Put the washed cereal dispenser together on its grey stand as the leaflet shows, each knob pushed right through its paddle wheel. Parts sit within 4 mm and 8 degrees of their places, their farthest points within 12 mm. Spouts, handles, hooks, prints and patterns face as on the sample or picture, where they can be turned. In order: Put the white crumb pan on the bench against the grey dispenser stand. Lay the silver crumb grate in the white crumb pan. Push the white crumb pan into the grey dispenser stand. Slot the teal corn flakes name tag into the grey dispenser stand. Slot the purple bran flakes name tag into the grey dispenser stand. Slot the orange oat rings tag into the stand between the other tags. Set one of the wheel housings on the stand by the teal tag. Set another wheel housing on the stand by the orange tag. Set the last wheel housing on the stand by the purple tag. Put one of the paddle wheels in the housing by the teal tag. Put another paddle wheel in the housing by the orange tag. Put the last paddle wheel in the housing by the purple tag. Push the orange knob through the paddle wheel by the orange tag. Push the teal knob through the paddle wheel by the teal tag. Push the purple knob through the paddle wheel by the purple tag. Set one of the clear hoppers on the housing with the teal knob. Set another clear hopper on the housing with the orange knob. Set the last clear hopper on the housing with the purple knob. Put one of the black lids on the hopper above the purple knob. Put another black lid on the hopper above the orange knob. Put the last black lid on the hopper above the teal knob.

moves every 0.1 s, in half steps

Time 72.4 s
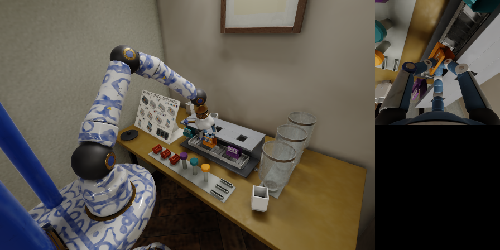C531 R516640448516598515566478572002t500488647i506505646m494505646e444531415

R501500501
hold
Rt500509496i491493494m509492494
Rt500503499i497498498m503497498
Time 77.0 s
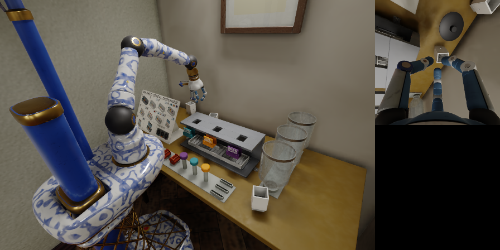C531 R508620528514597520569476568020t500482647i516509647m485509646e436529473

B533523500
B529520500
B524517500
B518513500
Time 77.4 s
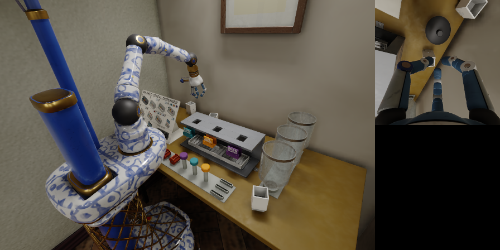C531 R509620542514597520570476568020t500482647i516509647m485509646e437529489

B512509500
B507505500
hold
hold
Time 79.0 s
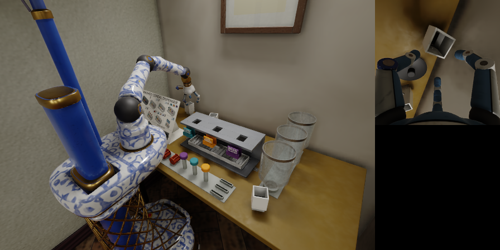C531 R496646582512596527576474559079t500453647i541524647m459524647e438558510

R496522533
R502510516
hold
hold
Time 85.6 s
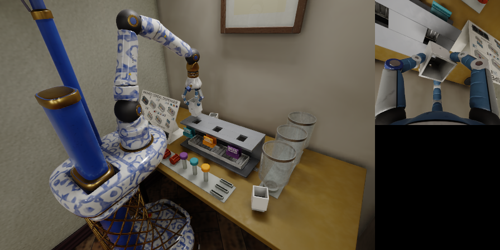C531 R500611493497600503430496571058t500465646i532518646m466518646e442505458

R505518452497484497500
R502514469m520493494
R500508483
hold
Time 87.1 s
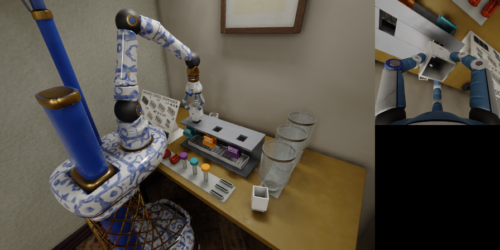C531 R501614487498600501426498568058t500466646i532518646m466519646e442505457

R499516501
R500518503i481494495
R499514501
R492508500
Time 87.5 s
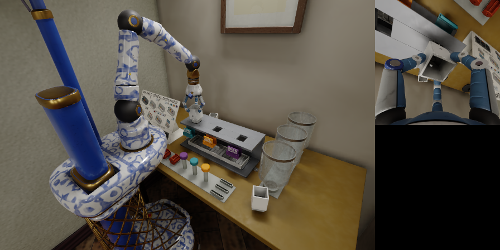C531 R501617488498600501426498568058t500466646i532519647m466519646e443506459

R490504499
R499506499502500507500
R510510498503500517500i480493494
R518514498502500518500
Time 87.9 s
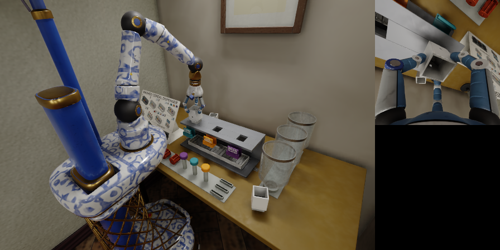C531 R501619488491600503427491568058t500466646i532519647m466520646e445507461

R516516498503498514500
R508516500
R504516498500500503500
hold
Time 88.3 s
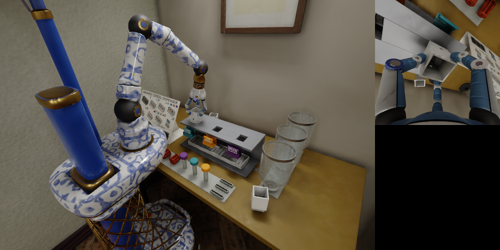C531 R502623487486599503427487567058t500466646i532519647m466520646e451510465

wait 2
Rt500508498i484494496m515494496
R500498500t500503499i495498499m505498499
Rt500499500i501500500m499500500
Rt500499500i501501500m499500500
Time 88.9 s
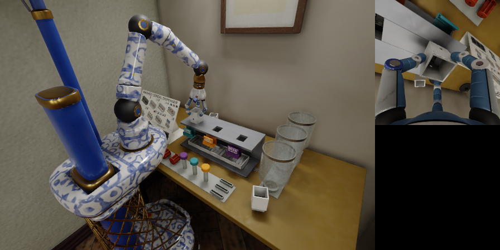C531 R502623487486599503427487567061t500465646i534520647m464520646e451510465

Rt500498500i501501500m499501500
Rt500498500i502501500m499501500
Rt500497500i502502500m498502500
hold
Rt500497500i501501500m499501500
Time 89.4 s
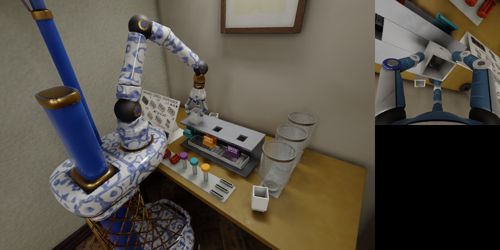C531 R502623487486599503427487567067t500462646i536521647m462522646e451510465

Rt500497500m501500500
R500498500t500495500i502501500m499500500
R500492500t500492501i505502500m496502500
R500484500m496502500
R500476500
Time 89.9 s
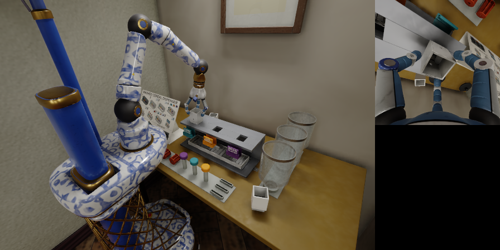C531 R502621487486599503427487567076t500454647i539523647m460523646e450509464

R503472503
R509470508500502500500
R514470514500506500500
R522474524499516499500
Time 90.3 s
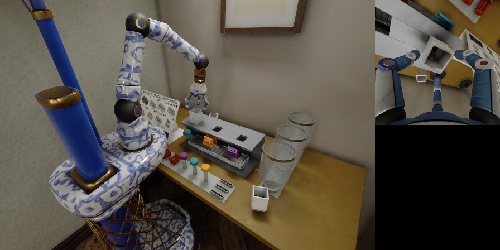C531 R504615489486599503428487568078t500453647i541523647m459524646e449508462

R528482532497526497500
R533494543497532497500
R536504552497536497500e511530549
R535516553496536496500
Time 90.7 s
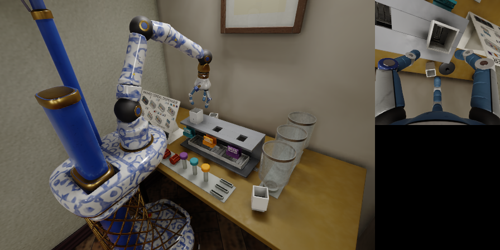C531 R510612496488599504443490581079t500453647i541523647m459524646e451513470

R531526555496536496500
R531532552497538497500
R529536550498538496500
R526540548498536496500
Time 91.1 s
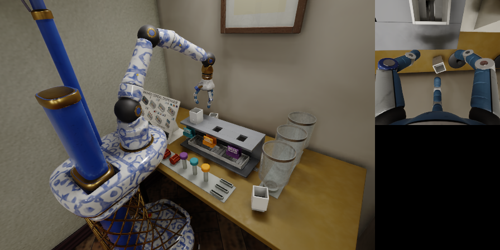C531 R518619510492600503471495596079t500453647i541523647m459524646e454521481

R526542545498536496500
R528542543498536496500
R526544545497536494500
R524546545497538494500
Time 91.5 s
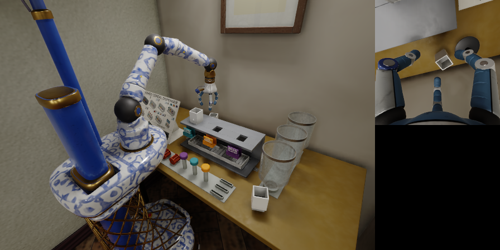C531 R524629519496600502498498600079t500453647i541523647m459524646e458532490

R523550542498538496500e511558541
R522552538498536496500
R519552538498536496500
R518548536498532496500
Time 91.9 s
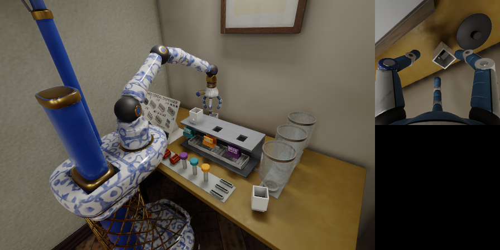C531 R528639527499600501523500597079t500453647i541523647m459524646e461545498

R516544532500524497500
R512536525501514499500
R509526517
R506514508500500500500
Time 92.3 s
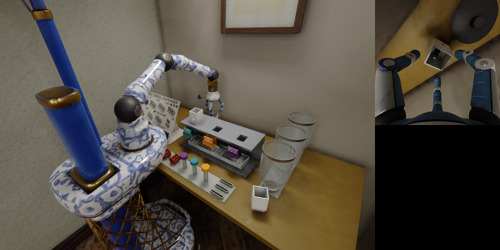C531 R532648534500600500538500593079t500453647i541523647m459524646e464554501

hold
hold
hold
hold
hold
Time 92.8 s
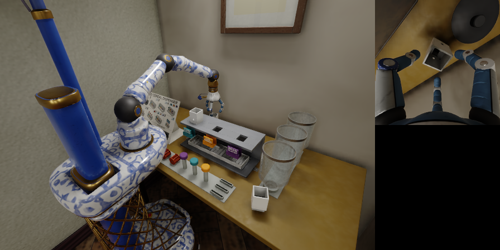C531 R532649534500600500537500593079t500453647i541523647m459524646e465555501

hold
R500516500t500505500i496498500m504498500
R501534501500498500500
R501540501t500505500i496498500m504498500
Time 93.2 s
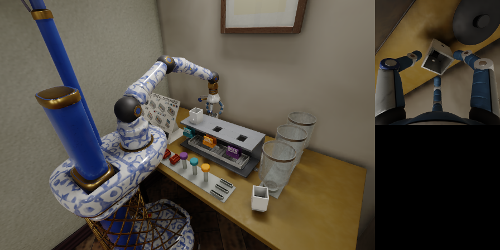C531 R532652534500600500537500593073t500456647i539522647m461522646e465557501

R500532500t500506500i496497500m504498500
R499518499t500506500i495497500m504498500
Rt500506500m504497500
Rt500506500i495497500m504497500
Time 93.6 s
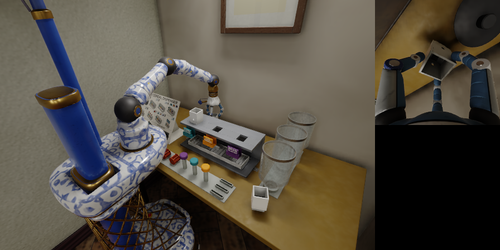C531 R532657535500600500536500593062t500463647i534519647m465520647e466559502

Rt500506500i499500500m500501500
Rt500502499i498499499m501500499
Rt500506498i492496498m508496498
Rt500510496i485491495m516490496
Rt500513496i481490494m520489495
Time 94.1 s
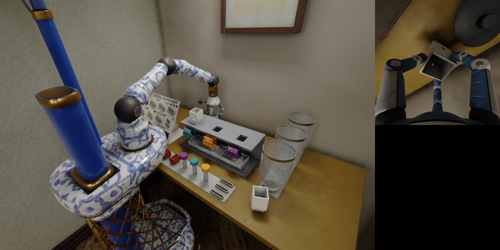C531 R532657535500600500536500593058t500467646i533518646m465519646e466559502

R500496500
R500482500
R501462496500498500500
R502440483499490499500e486462492
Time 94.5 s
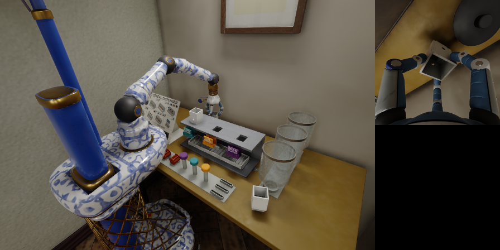C531 R532653534500600500536500593057t500467646i533518646m466519646e466557501

R504422467498480496500i482492494e480444486
R508414455498472496500e484434476
R510416446497466497500e488434469
R510422443497462497500e489438468
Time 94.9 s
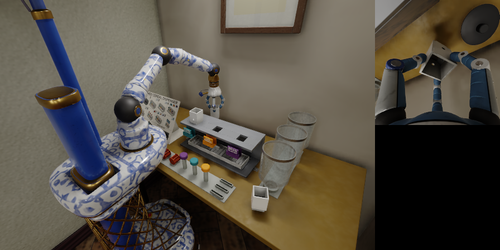C531 R534636525503600499517500599057t500467646i533518646m466519646e462543496

R509426447496462496500
R509432450496462496500
R507438452496462496500
R505440446496464496500i481493494
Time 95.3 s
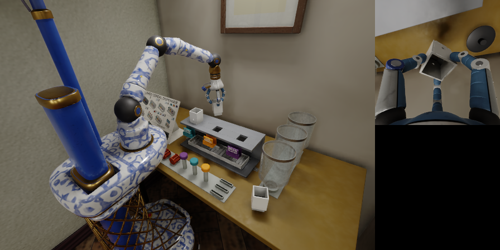C531 R536621514507600499488502599057t500467646i533518646m466519646e459531488

R503438439496464496500
R497444425494462497500
R490458413494462497500
R483474406496462499500e476450444
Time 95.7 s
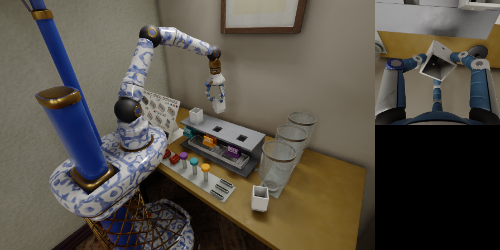C531 R536610501509600498464505593057t500467646i532519646m466519647e456519477

R477486403496462499500i482492495m520491494
R475498401496464496500
R477506403496464496500
R478512413496466499500
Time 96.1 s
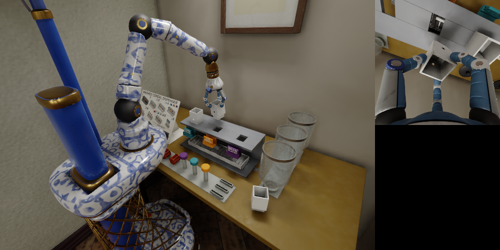C531 R530608477513599499437509577057t500468646i532519646m466519647e451509462

R480518425496472499500
R488518447496484499500
R491514466
R495508485
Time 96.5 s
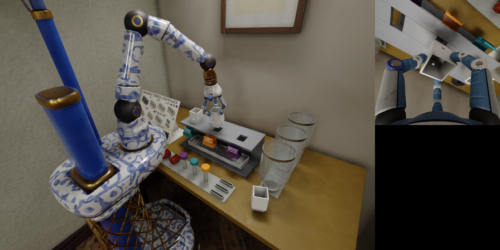C531 R527612465514599499427511567057t500468646i532519646m466519647e450506455

R498502496500500500500
Ri481493495m520492494
hold
hold
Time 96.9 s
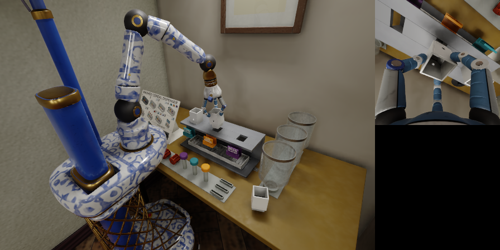C531 R527612464514599499427511567057t500468646i532519646m466520647e450506455

hold
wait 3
R500508497
R501516496t500510497i480493494
R501518499
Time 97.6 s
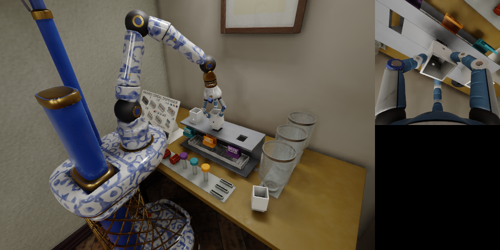C531 R527614463514599499427511567057t500468646i533519647m466520647e451506456

R500514500
R493508499
R490504499501500501500e496500504
R501506499502500510500
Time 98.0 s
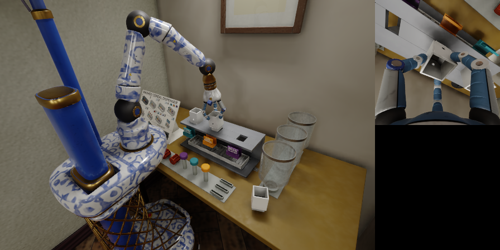C531 R526617463513599499427510567057t500468646i532519647m466520647e452507457

R513510498502500518500
R520514497503500520500
R517516497503498517500
R510518498502500510500
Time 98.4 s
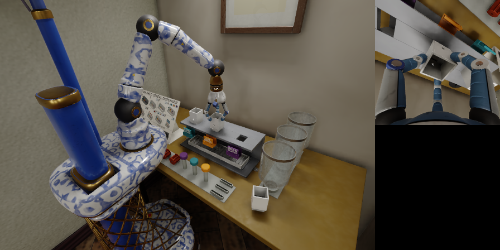C531 R529620463501600501426500567057t500468646i532519647m466520647e460512461

R506516500
hold
R500500500
Ri479494494m520492494
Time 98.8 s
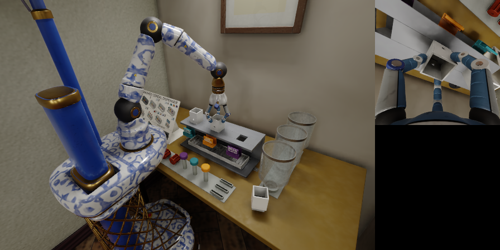C531 R529622463499600501426498567057t500468646i532519647m466520647e463513462

hold
R500500500t500507498i485495496m515494496
Rt500502499i495498499m505498499
R500498500t500499500i501500500m499500500
Rt500498500i501500500m499500500
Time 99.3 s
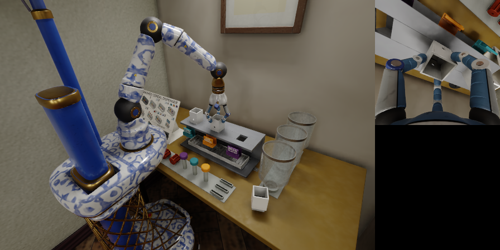C531 R529622463499600501426498567060t500467646i534520647m464520647e463513462

Rt500498500i502501500m499501500
Rt500498500i502501500m499501500
Rt500496500i503502500m497502500
hold
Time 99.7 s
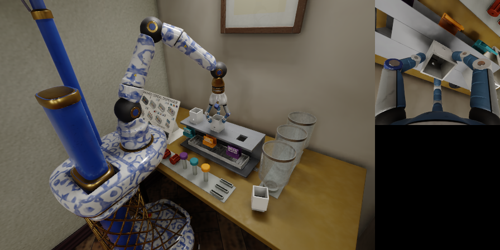C531 R529622463499600501426498567065t500464646i536521647m463522647e463513462

Rt500495500i501501500m499501500
Rt500496500m501500500
Ri499499500m502499500
R500496500t500495500i502501500m499500500
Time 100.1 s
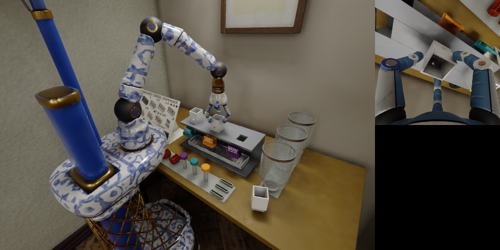C531 R529622463499600501426498567068t500459646i536521647m463522647e463513462

R500486500t500493500i505502500m496502500
R499474499m496502500
R501460493500502500500
R504450487500506500500
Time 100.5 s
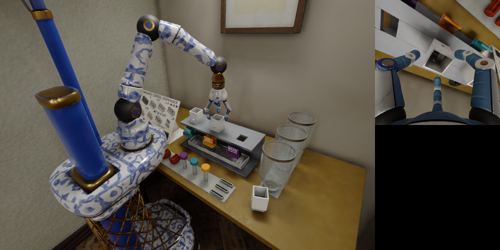C531 R530615462499600501427499568078t500453646i541523647m459524647e460511460

R503460486503516500500
R501476490503524500500
R501484490503530500500
R500486489504532498500
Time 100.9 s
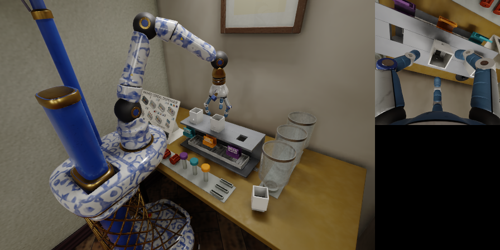C531 R530610460500600503439497579079t500453646i541523647m459524647e458509457

R500488489504528498500
R500492492503522500500
R500494494503518500500e496500504
R500494494503514500500
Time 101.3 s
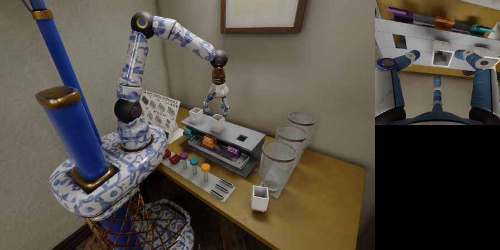C531 R530607458502600506455495589079t500453646i541523647m459524647e456508456

R498496496
R500498497500502500500
hold
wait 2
B499498500
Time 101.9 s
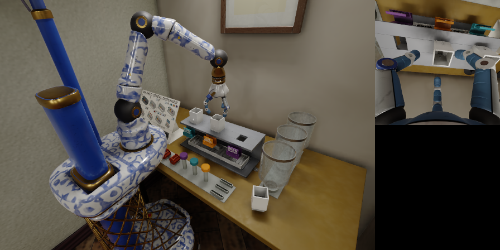C531 R530607457502600507457495590079t500453646i541523647m459524647e456508456

B496493500
B492487500
B488482500
B485477500
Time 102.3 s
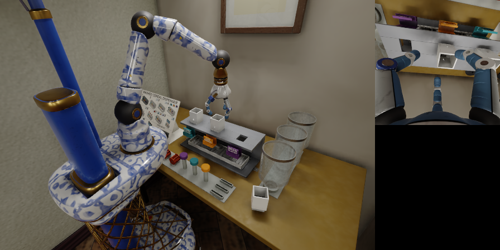C531 R532607452502600506457495590079t500453646i541523647m459524647e458508450

R500500500 B482473500
B480470500
B478467500
B477464500
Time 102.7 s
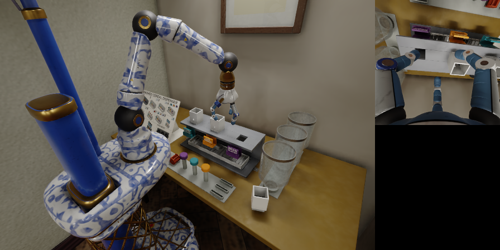C531 R537607437502600506457495590079t500453646i541523647m459524647e463508436

B475461500
B474460500
B474460500
B474461500
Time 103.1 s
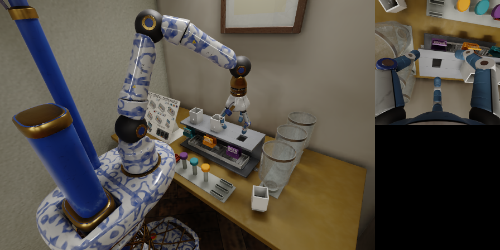C531 R544607418502600507457495590079t500453646i541523647m459524647e470508416

B475461500
B476463500
B477465500
B479468500
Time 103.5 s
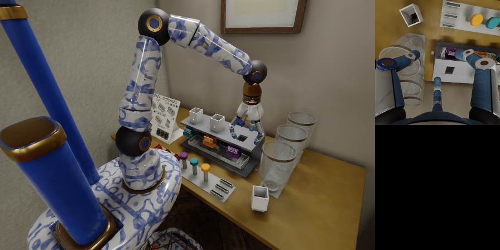C531 R550607402502600507457495590079t500453646i541523647m459524647e477508398

B482471500
B484475500
B487480500
B490485500
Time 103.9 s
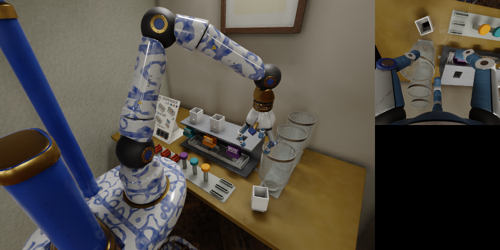C531 R555607387502600507457495590079t500453646i541523647m459524647e481508386

B493490500
hold
hold
hold
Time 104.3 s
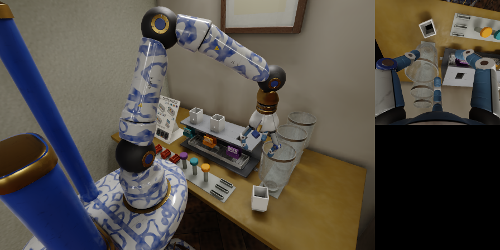C531 R556607384502600507457495590079t500453646i541523647m459524647e482508383

hold
hold
hold
R496508493500506500500
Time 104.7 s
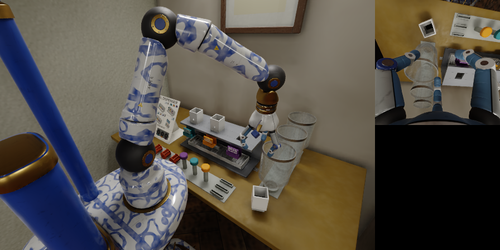C531 R556607384502600507457495590079t500453646i541523647m459524647e482508383

R491518483503514500500
R487530471504524498500
R484540462504532498500
R482546461504538498500
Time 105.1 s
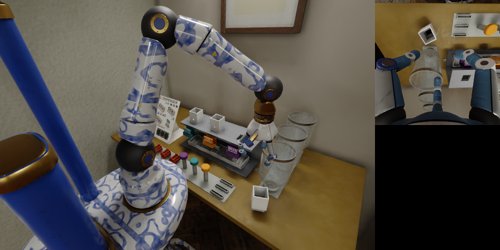C531 R553614379504600509472493596079t500453646i541523647m459524647e482508381

R485554461504538498500
R494568463506538500500
R502578466506538500500
R512584476504536498500e560536519
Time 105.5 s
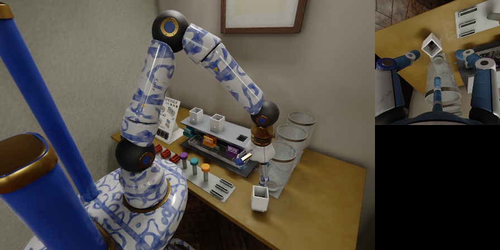C531 R552628371507599511501489599079t500453646i541523647m459524647e490511382

R518584487504536498500e563544521
R523580502503532500500e561546520
R526570511503526500500e556544517
R523550514501514499500
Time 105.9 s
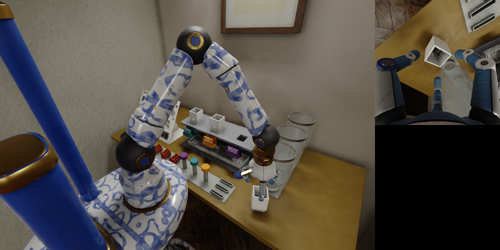C531 R557646370510599512525486596079t500453646i541523647m459524647e504521387

R516532512
R507514507
R503504503
hold
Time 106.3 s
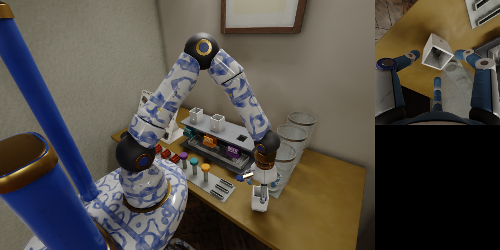C531 R559650372511599512526486596079t500453646i541523647m459524647e507524388

hold
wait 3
R497516500500502500500t500505500i495498500m504497500
R496532502
R497536500500502500500t500505500m504498500
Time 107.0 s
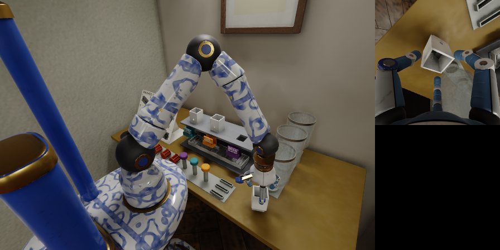C531 R559654372511599511527486595073t500456646i538522647m461522647e509526387

R500530500t500505500i496497500m505498500
R500518500t500504500i496497500m505498500
Rt500505500i496497500m505497500
Rt500504500i499500500m505497500
